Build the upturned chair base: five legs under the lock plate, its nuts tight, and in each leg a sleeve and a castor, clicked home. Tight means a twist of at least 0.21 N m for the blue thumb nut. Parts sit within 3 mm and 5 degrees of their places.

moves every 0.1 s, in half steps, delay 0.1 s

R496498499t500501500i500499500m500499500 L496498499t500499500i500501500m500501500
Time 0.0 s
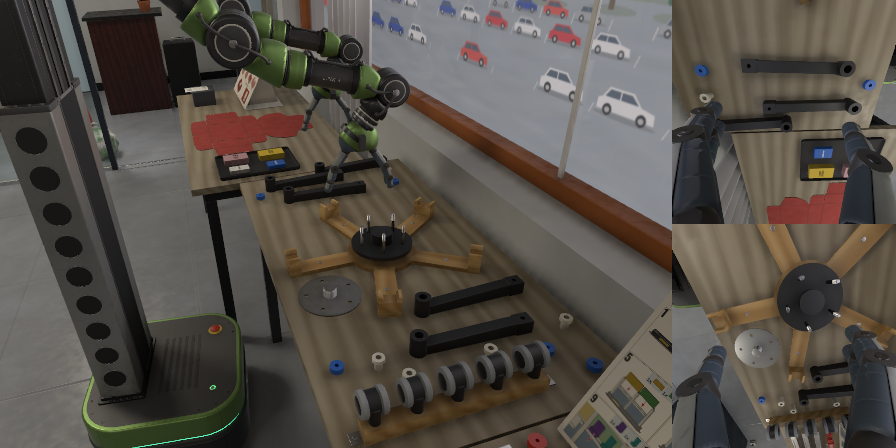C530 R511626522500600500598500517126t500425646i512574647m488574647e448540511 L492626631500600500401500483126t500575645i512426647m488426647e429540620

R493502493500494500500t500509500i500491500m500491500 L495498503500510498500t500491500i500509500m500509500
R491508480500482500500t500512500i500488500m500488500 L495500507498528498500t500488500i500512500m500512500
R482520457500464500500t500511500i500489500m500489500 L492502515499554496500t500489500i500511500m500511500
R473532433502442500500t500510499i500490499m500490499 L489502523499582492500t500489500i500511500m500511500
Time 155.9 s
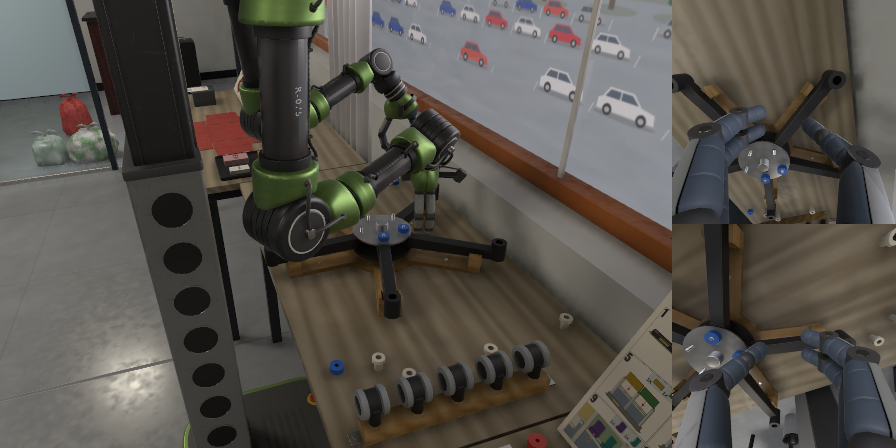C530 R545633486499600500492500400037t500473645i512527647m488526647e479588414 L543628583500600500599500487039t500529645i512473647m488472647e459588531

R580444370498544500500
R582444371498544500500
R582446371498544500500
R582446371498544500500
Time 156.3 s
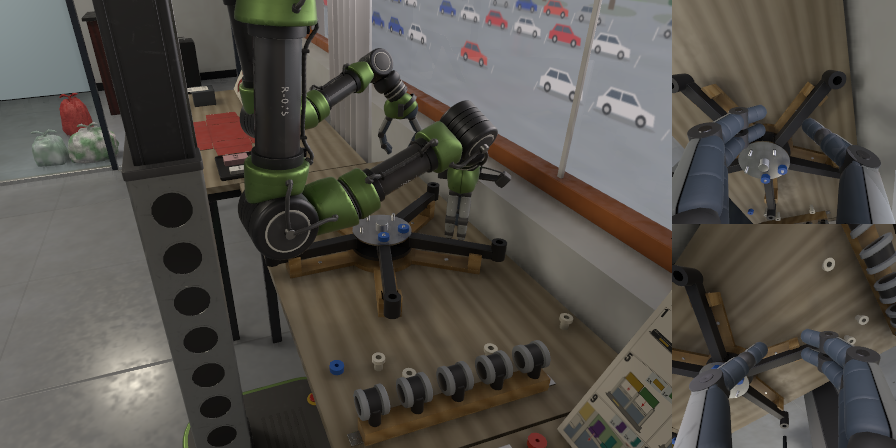C530 R560623464499600501467500406037t500473645i512527647m488526647e476588416 L543628583500600500599500487039t500529645i512473647m488472647e459588531

R580446370498542500500
R579446374498542498500
R574450382496538499500
R559460404496532499500
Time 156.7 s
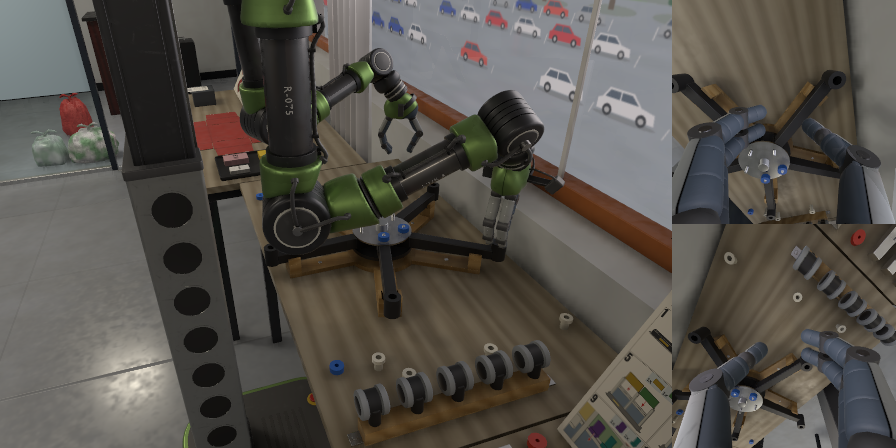C530 R574614443500600501444501417037t500473645i512527647m488526647e482589421 L543628583500600500599500487039t500529645i512473647m488472647e459588531

R543470429498524500500
R524482459
hold
L498500500
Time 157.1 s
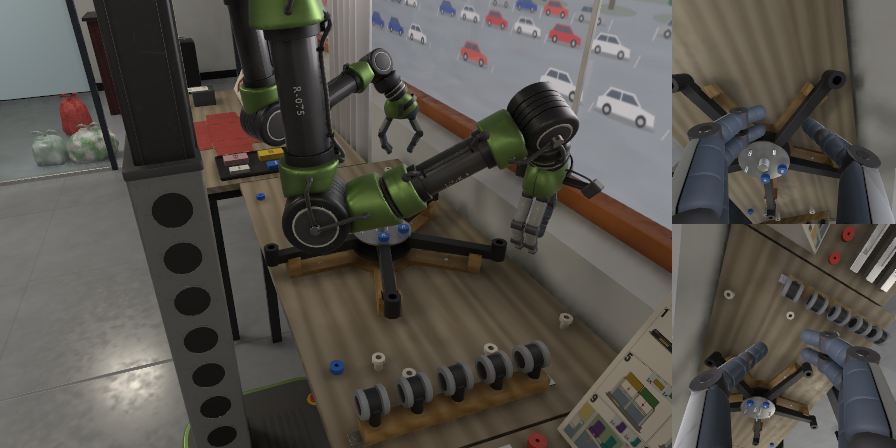C530 R581609431500600500434500425037t500473645i512527647m488526647e490589421 L543628583500600500599500487039t500529645i512473647m488472647e459588531

hold
hold
hold
B500501500
B500508500
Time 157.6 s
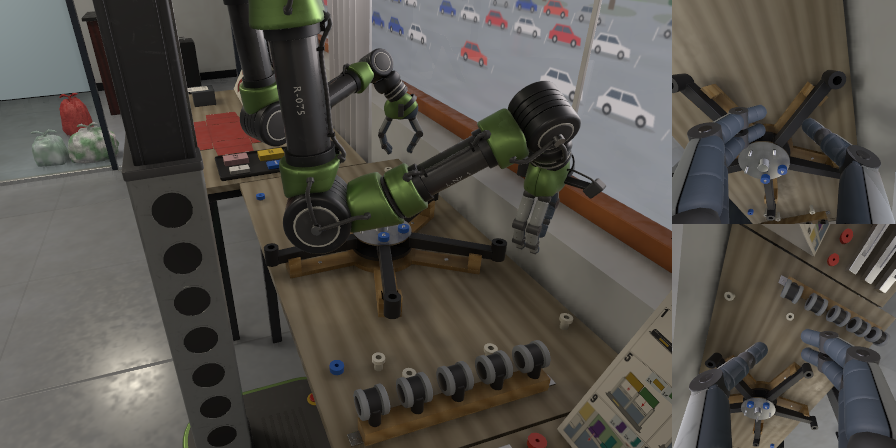C530 R581609431500600500434500425037t500473645i512527647m488526647e491589421 L543628583500600500599500487039t500529645i512473647m488472647e459588531

L498498500 B501522500
B501537500
B501547500
B501553500
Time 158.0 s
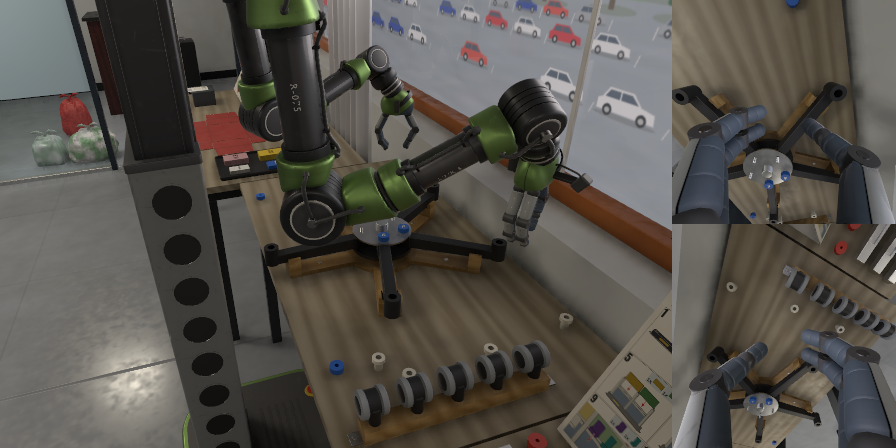C530 R578609441500600500434500425037t500473645i512527647m488526647e488589429 L540627592500600501599500487039t500529645i512473647m488472647e457588540

B501553500
B501548500
B501538500
B501525500
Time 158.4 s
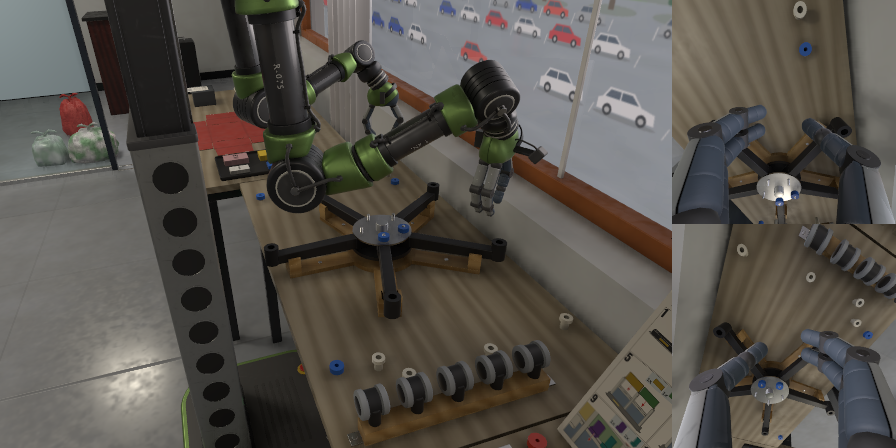C530 R571609465500600499434499425037t500473645i512527647m488526647e482589451 L533628616500600500599500487039t500529645i512473647m488472647e450588561

R502502488
hold
hold
hold
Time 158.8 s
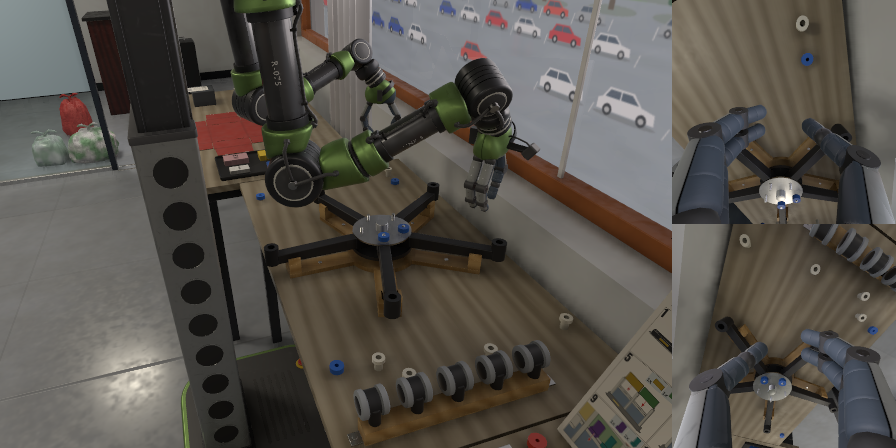C530 R571609467500600500434500425037t500473645i512527647m488526647e480589457 L532628619500600500599500487039t500529645i512473647m488472647e448588567

hold
hold
hold
hold
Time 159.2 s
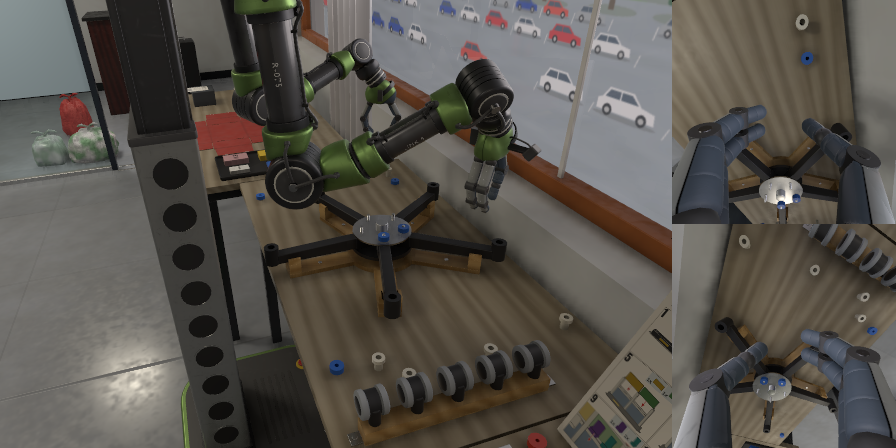C530 R570609467500600500434500425037t500473645i512527647m488526647e480589457 L532628619500600500599500487039t500529645i512473647m488472647e449588567

hold
hold
L505512505500498500500
L512530514500496500500
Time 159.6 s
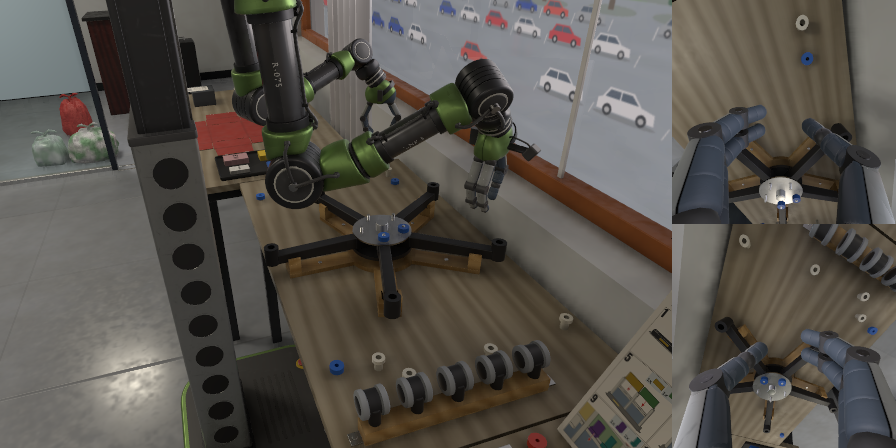C530 R570609467500600500434500425037t500473645i512527647m488526647e480589457 L532628619500600500599500487039t500529645i512473647m488472647e449588567

L522556530500492500500
L533578539500488500500
L541598549500486500500
L547606551500484498500
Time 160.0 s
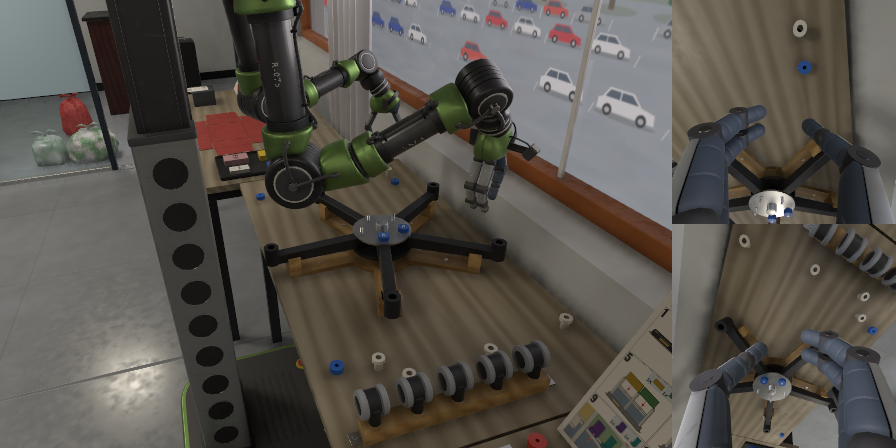C530 R570609467500600500434500425037t500473645i512527647m488526647e480589457 L537638624500600500600500492039t500529645i512473647m488472647e452588570

L547606551500486498500
L544600547502486498500
L535580537502488498500
L524556526
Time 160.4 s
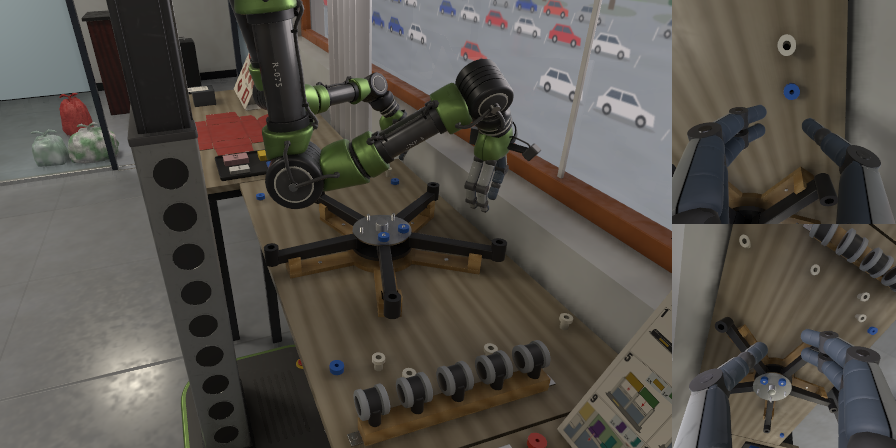C530 R570609467500600500434500425037t500473645i512527647m488526647e480589457 L545657633500600500600500501040t500529645i512473647m488472647e461586578

L512530514500496498500
L503512507
hold
hold
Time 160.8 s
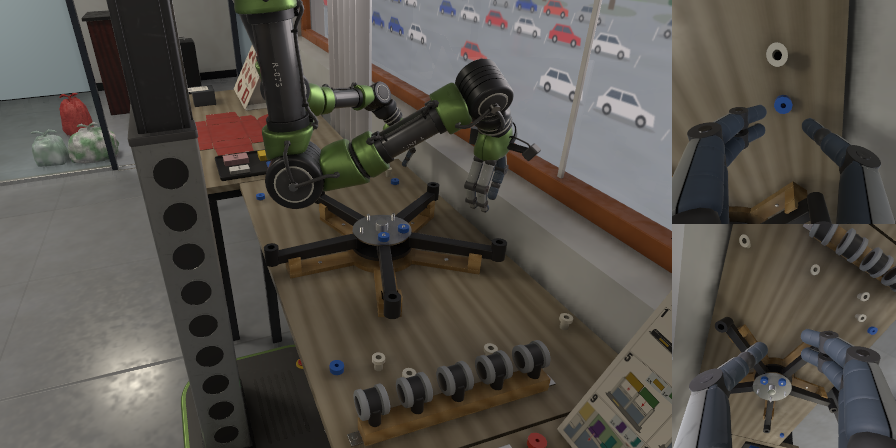C530 R570609467500600500434500425037t500473645i512527647m488526647e480589457 L547662636500600500600500504040t500529645i512473647m488472647e465584581

hold
L498516498
L498534498
L498556498
L498568500
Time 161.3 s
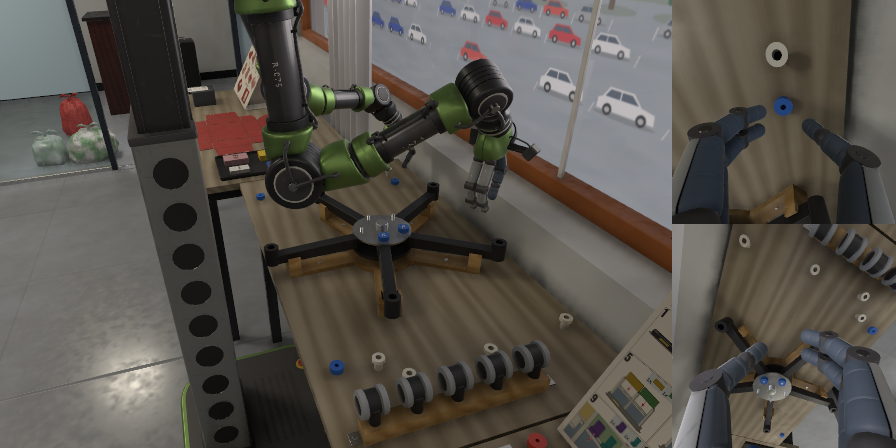C530 R570609467500600500434500425037t500473645i512527647m488526647e480589457 L547665636500600500600500504040t500529645i512473647m488472647e466584582

L498564500
L498550500
L498528500
hold
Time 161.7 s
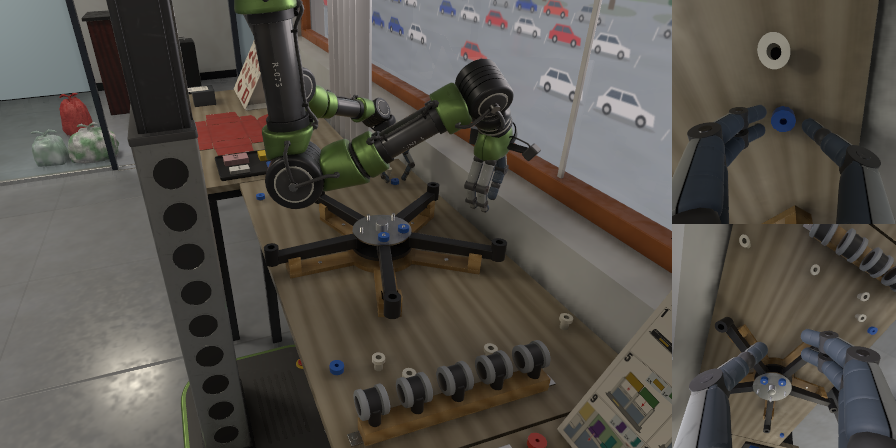C530 R570609467500600500434500425037t500473645i512527647m488526647e480589457 L547676636500600500600500504040t500529645i512473647m488472647e470582585

hold
hold
Lt500496500i500505500m500504500
Lt500495500m500505500
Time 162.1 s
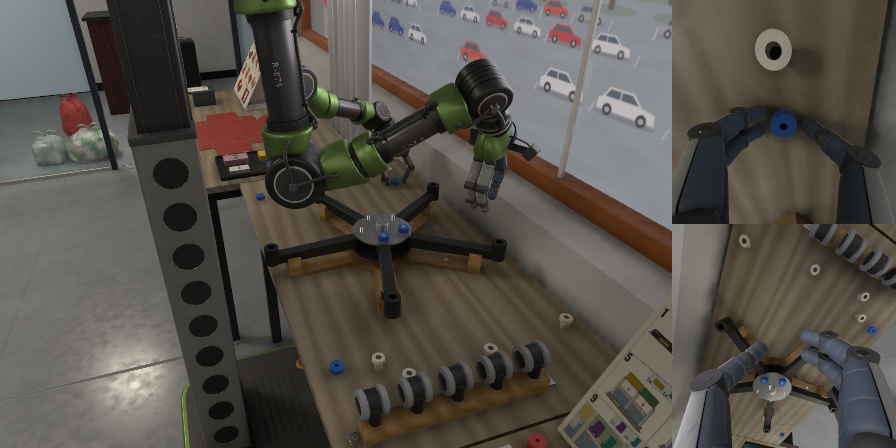C530 R570609467500600500434500425037t500473645i512527647m488526647e480589457 L547677636500600500600500504039t500529645i512473647m488472647e470581586

Lt500495500i500505500m500505500
Lt500495500i500505500m500505500
Lt500495500i500505500m500505500
Lt500495500i500505500m500505500
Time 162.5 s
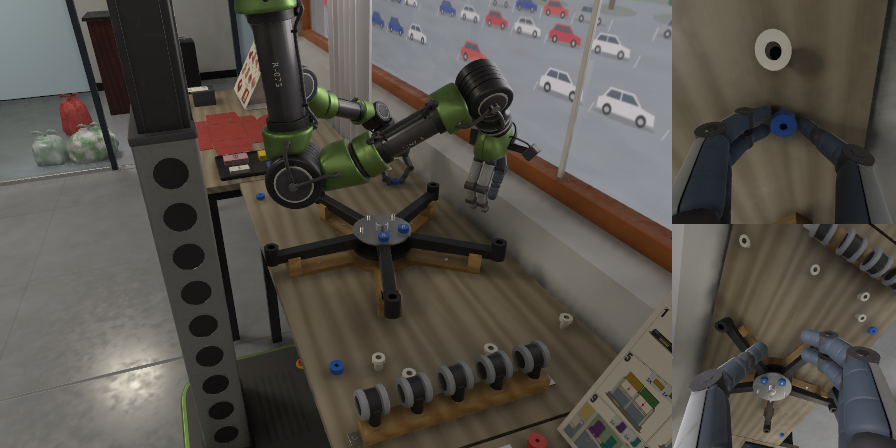C530 R570609467500600500434500425037t500473645i512527647m488526647e480589457 L547677636500600500600500504027t500523645i512479647m488478647e470581586

Lt500495500i500505500m500505500
Lt500500499i500501500m500505500
Lt500499499i500502499m500501499
Lt500494498i500505498m500504499
